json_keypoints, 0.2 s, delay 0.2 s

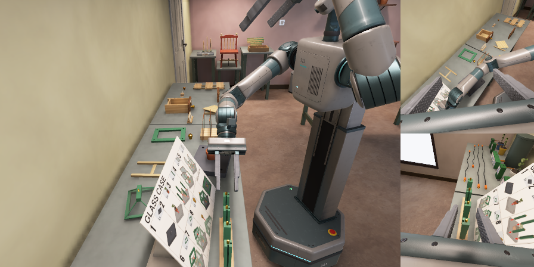R 696 359 200, 30 75 -59, 93 -37 0, 46. L 516 168 656, 28 -67 -69, -92 -38 0, 128. Base. Camera 936 887 724, -25 -84 -49, -95 30 -4
{"right": {"points": [660.4, 268.9, 270.8, 665.7, 371.0, 199.9, 727.1, 346.6, 200.2]}, "left": {"points": [483.1, 248.2, 739.3, 447.7, 140.2, 655.8, 584.6, 196.5, 656.3]}, "base": [0.0, 0.0, 0.000]}

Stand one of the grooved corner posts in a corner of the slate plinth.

{"right": {"points": [661.2, 268.5, 219.2, 666.7, 370.7, 148.5, 728.1, 346.3, 148.8]}, "left": {"points": [483.2, 248.1, 739.3, 447.9, 140.2, 655.8, 584.8, 196.5, 656.3]}, "base": [0.1, 0.1, 0.000]}
